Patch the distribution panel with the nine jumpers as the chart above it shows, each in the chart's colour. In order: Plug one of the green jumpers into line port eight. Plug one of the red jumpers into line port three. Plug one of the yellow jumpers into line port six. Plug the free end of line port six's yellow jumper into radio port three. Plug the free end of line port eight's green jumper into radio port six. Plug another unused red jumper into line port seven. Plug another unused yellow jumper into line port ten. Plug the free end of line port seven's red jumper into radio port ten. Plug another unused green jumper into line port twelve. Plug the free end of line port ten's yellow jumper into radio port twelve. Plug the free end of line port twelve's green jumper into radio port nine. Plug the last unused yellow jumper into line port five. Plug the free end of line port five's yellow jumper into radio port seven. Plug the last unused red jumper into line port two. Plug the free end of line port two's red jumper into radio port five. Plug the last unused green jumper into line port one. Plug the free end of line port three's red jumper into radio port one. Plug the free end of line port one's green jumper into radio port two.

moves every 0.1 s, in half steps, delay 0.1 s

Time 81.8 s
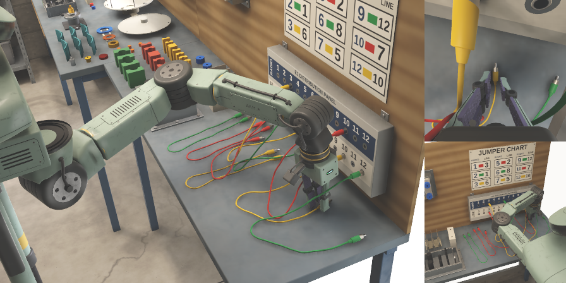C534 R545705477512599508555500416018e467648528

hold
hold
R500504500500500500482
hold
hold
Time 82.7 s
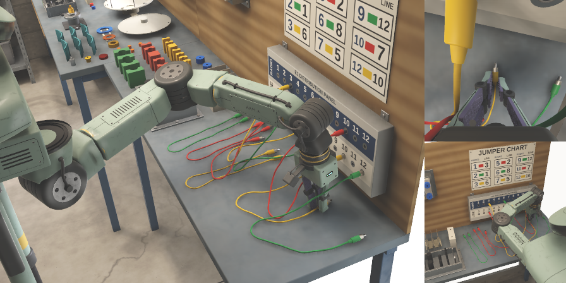C534 R545705478512599508555500416011e467649528

hold
R502478498500508500500
R502452496500518500500
R502432494500526500500e497470494
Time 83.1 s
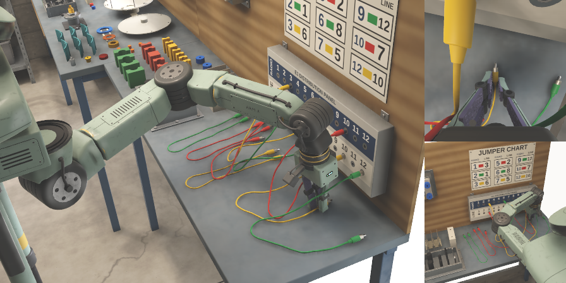C534 R546703477512599508552500415010e466647527

R499428492500528500500e495466494
R497412494500518500500e493456489
R492394495500508500500e493448483
R490384495e494448479
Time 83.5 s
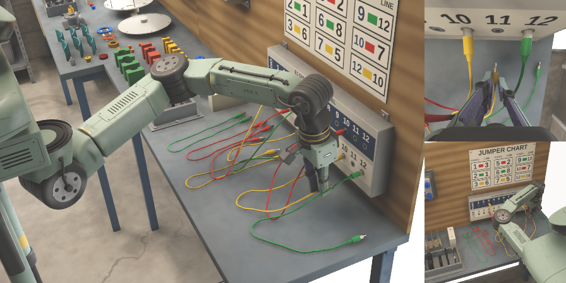C534 R545686476513599505538500408010e465638525

R493384493e496448474
R507394489e508452458
R524404480500498502500e521458442
R546442474e538478429
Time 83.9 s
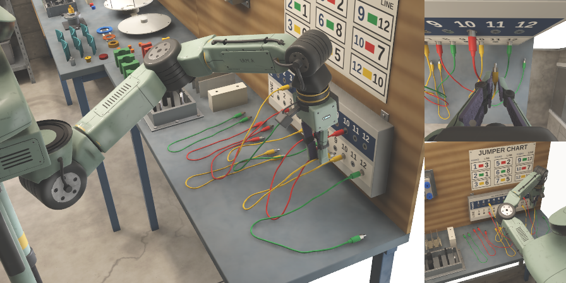C534 R545663474513599505538500407010e466629517

R562484475500498500500e542498431
R555520489500498500500
R538532501
R519526508
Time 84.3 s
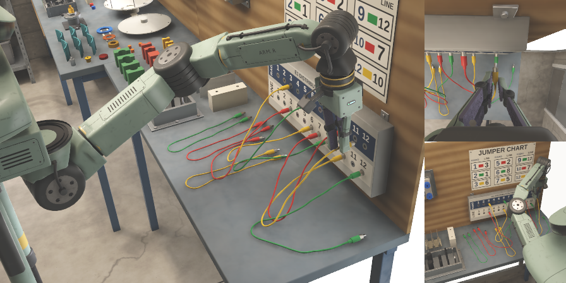C534 R556661471511599505539500408010e473630507

hold
hold
hold
R504500502
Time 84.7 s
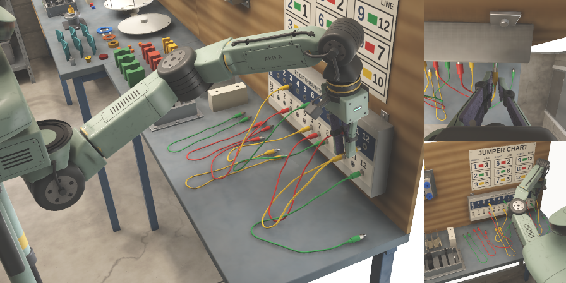C534 R557662471512599505539500408010e474631507

R508500503
R510502503
R512502505
R513500507502500498500
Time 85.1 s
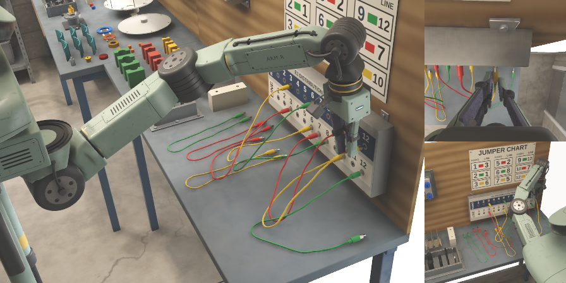C534 R559662472512599505539500408010e474631506

R517502507502500496500
R519502508
R517504507502500494500
R513504507
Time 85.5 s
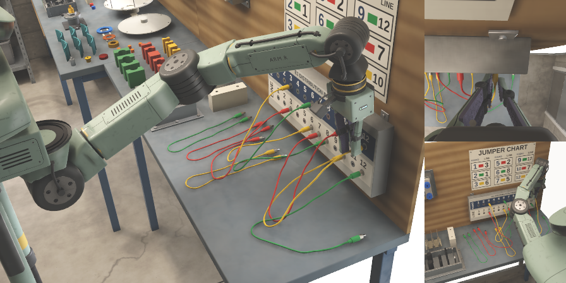C534 R561662472512599505539500408010e475632504

hold
R510502505500500498500
R504502502
R500500500500500500500
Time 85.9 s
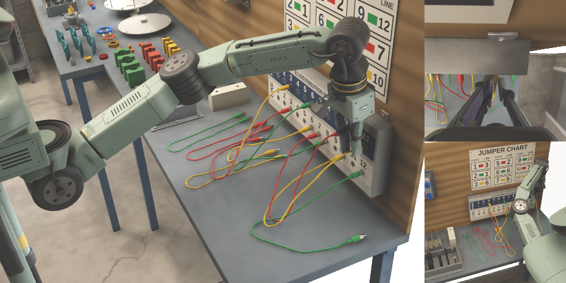C534 R561662472513599506539500408010e475632504

R496500500
hold
hold
R498500500498498502510
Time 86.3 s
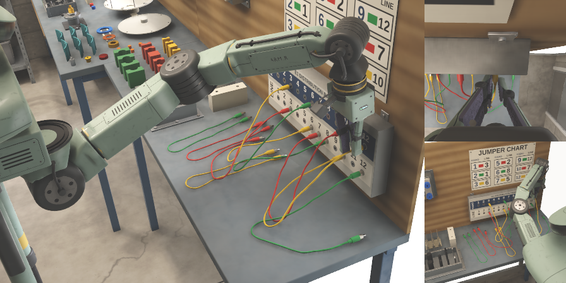C534 R561662473513599506538500408010e475631505

R498500500498498502507
hold
hold
R496496496
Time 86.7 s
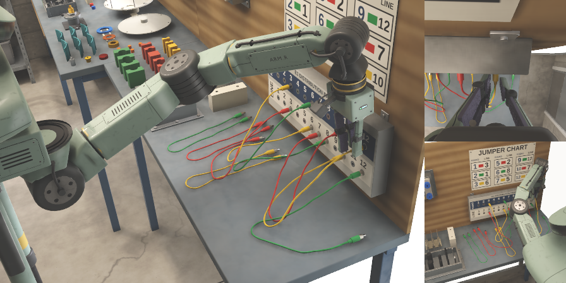C534 R560662473512599505539500408018e475632505

R484480475
R472468449e493474487
R471486421502502498500
R480518408
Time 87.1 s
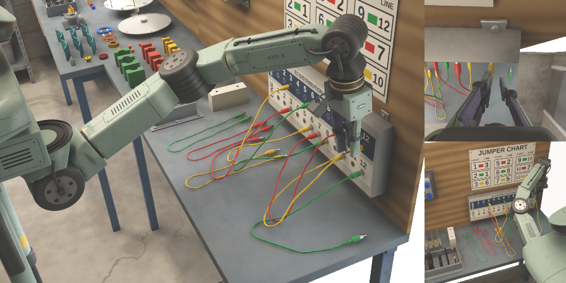C534 R556658466512599505539500408018e474628503

R489558413
R496584433e519532492
R501600464e513540509
R505608484e513548517
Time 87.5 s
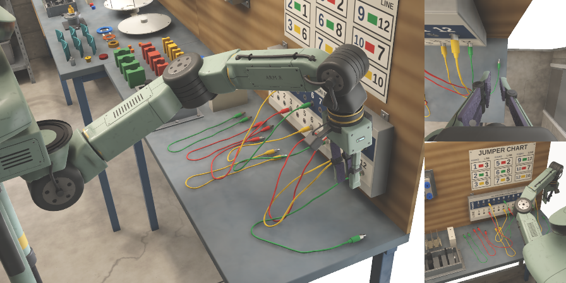C534 R554674449513599506539501408018e478634501

R510612499e508550523
R510612503
R508596505
R508574503
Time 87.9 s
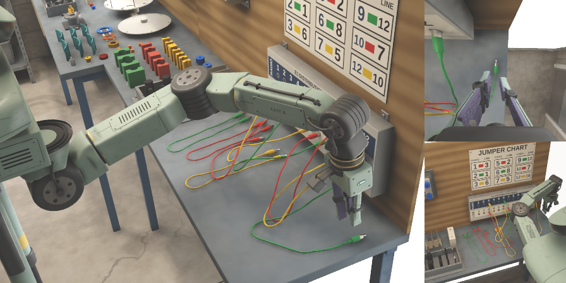C534 R556696449513599506539500408018e480645504

R504542502
hold
hold
hold
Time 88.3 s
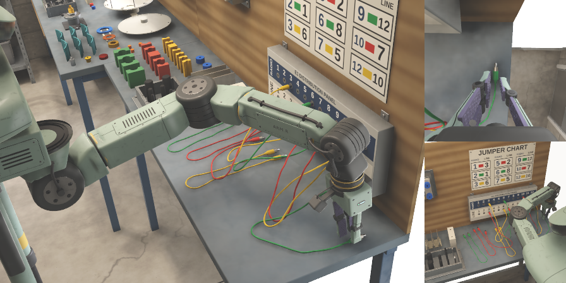C534 R557701449513599506539500408018e481648505

R500512500500502500500
R498522498
R498524498
R500516500
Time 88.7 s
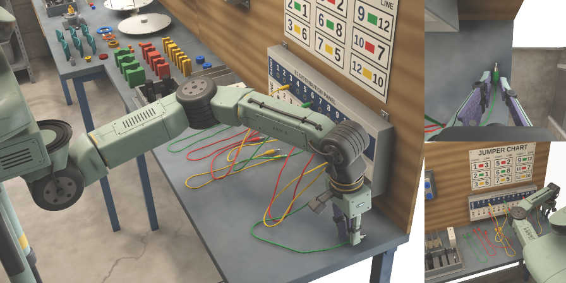C534 R556704449513599505538500407018e481650506

hold
R500504500
R500504500500500500482
Re498496502
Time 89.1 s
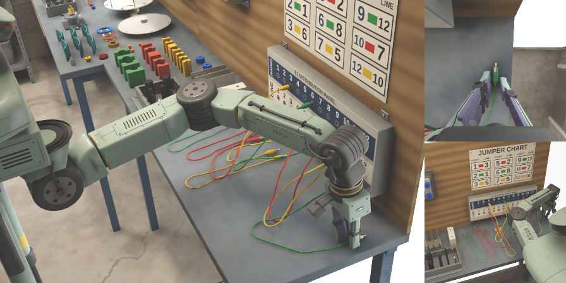C534 R556705449513599505538500407018e481650506

hold
hold
hold
hold
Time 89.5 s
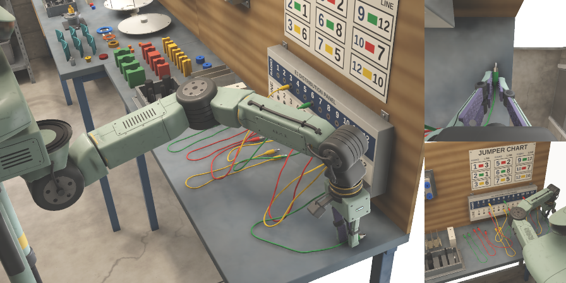C534 R556705449513599505538500407011e481649506

hold
hold
R498466498
R496426498
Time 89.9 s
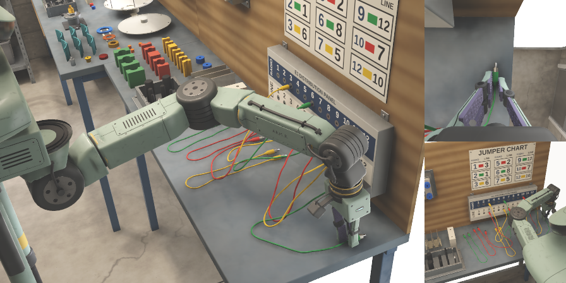C534 R556705449513599505538500407010e481649506

R494394498e491448487
R490390497e489442483
R490386497e488442481
R488388503e487448483
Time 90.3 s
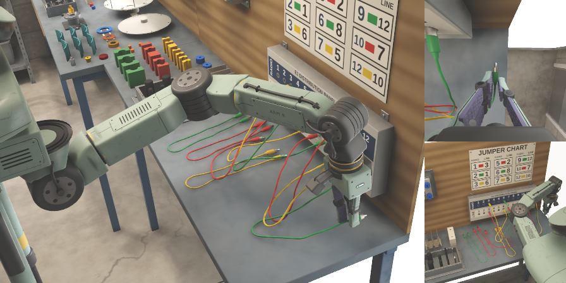C534 R555684449513599505538500407010e479638503

R486392519e483452493
R483400539e477454506
R480422567e469464530
R476446588500498502500e466478547
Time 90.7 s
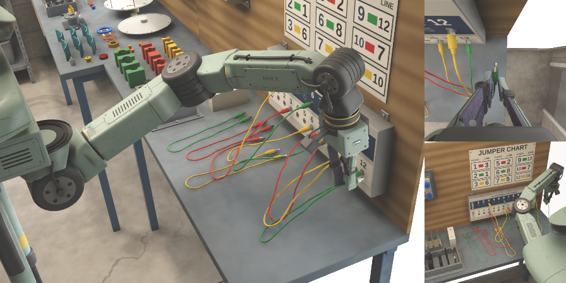C534 R552662454513599505538500407010e474628504

R477470606e463490561
R479488609498498504500e460498565
R479498611e458502565
R481502609500496502500e459506559
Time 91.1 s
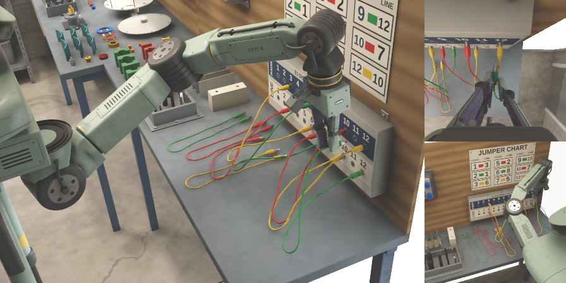C534 R547657475512599504539499408010e466627518

R486508595e466508547
R496514574
R508524547
R518530526
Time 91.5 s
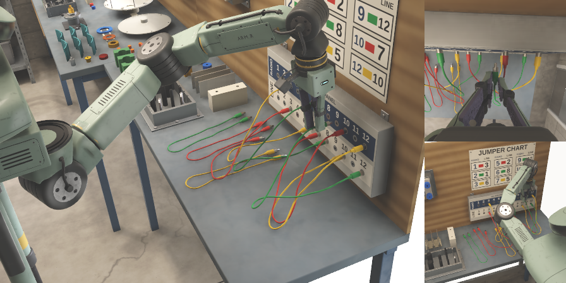C534 R545659494511599505540500409010e460630525

R515522509
hold
hold
hold
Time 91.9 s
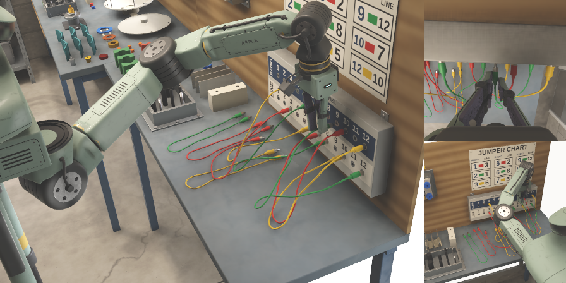C534 R547662496511599505540500409010e461631525

hold
hold
hold
hold
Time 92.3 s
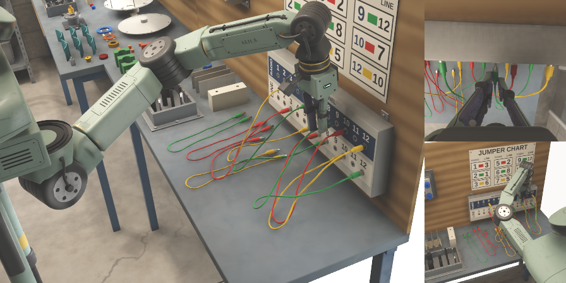C534 R547662496511599505540500409010e461631525

hold
hold
R504500500
R508500501
R510500503
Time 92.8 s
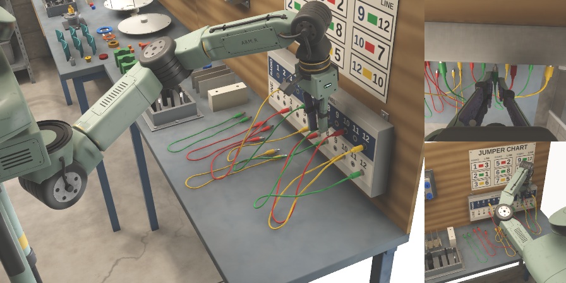C534 R548662496511599505540500409010e462631525

R512500505
R513502507500500498500
R517502507502500496500
R519504508502500494500
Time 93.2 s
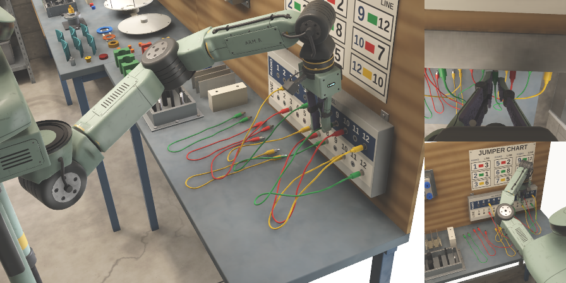C534 R550662496511599505540500408010e463632523

R521504508
R521504510
hold
R508502505
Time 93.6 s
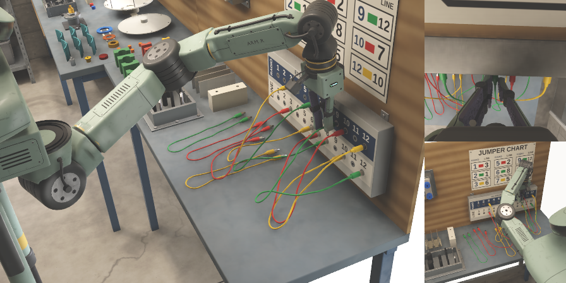C534 R551662497511599505540500408010e464632523

R502502502500500496500
R500500500500500498500
R496500498500500500500
hold
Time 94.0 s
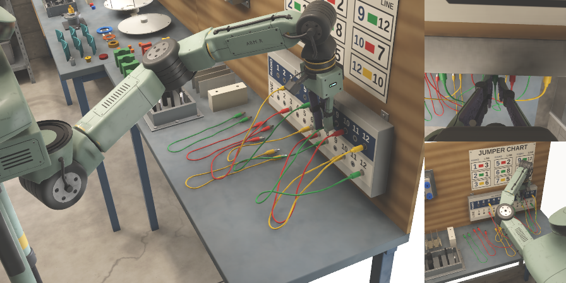C534 R551662497512599505540500408010e463632524

R496500500500500502500
hold
hold
R496500498500500502510
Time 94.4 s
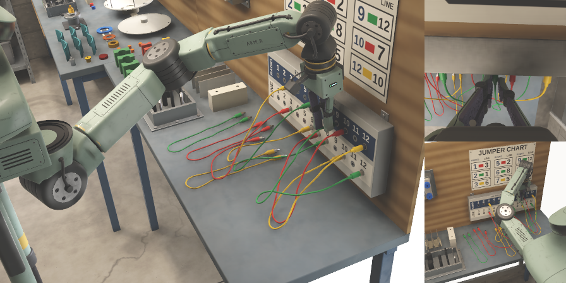C534 R551662497512599505540500408010e463632524

R496500498500500502507
hold
hold
R496496502e492492503
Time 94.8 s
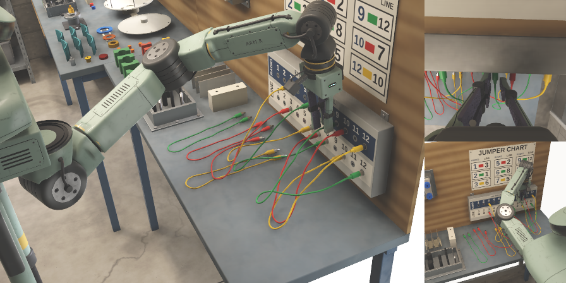C534 R550662496512599505540500408017e463632523

R477480510e479486514
R454466524500502500500e459480531
R436472551500504498500e439488553
R428490572500506500500e426498566
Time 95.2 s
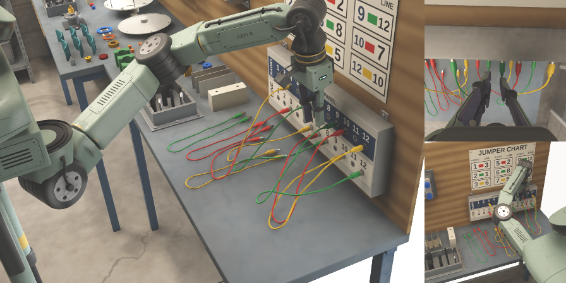C534 R540657504513599506538500408017e456629530

R427504584498506500500e422510568
R429512586498506500500e420516564
R433530583500506500500e423526560
R442550573500506502500e431534552
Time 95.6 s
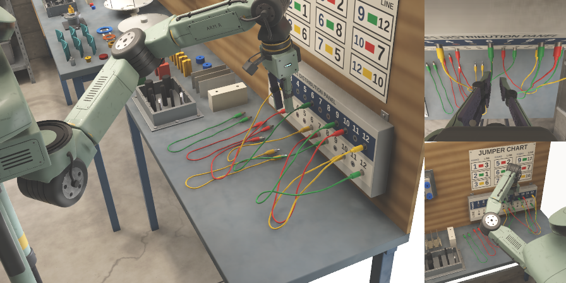C534 R527660519514599505535500406017e439632543

R459574559500504502500e444544545
R477588540e463548535
R492598521e478550526
R503602512e490552519
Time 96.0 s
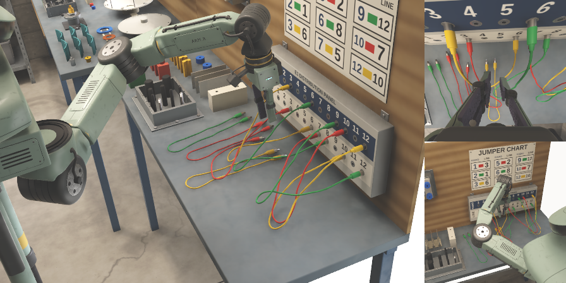C534 R522680528513599504533500406017e430642551

R508598505e497550514
R508594501e497546512
R506580497e499538508
R504564494
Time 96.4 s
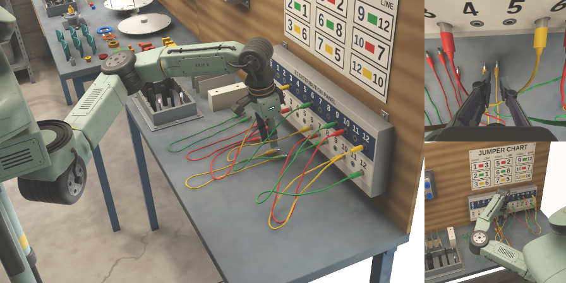C534 R523697528513599504533500406017e430651553

R502538494
hold
hold
hold
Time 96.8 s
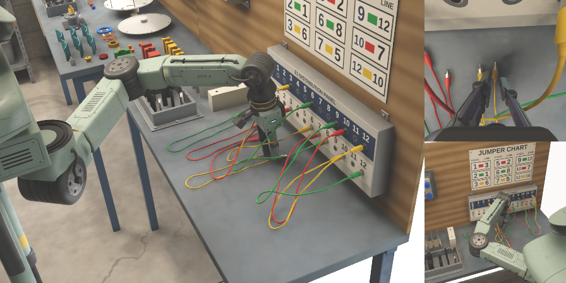C534 R523701528513599504533500406017e431654554

R500512502500502500500
R500522502
R498524502
R498516500
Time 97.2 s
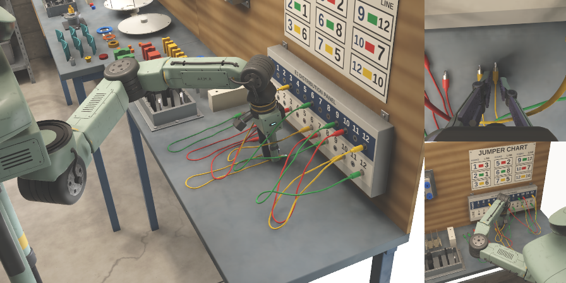C534 R523705528513599504532500405017e430656554

R500508500
hold
hold
R500506500500500500482
hold
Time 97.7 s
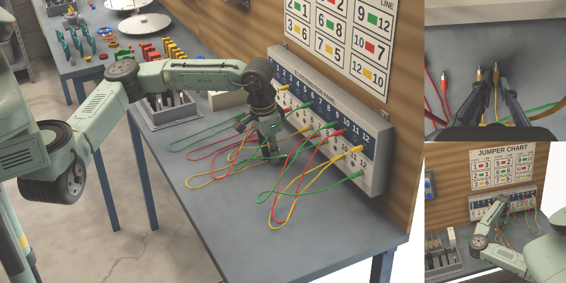C534 R523705528513599505532500405017e430656554

hold
hold
hold
hold
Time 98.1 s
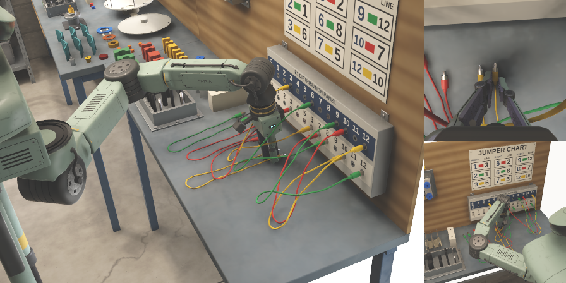C534 R523705528513599505532501405011e430656554

hold
hold
R500476500
R500448502e498470496
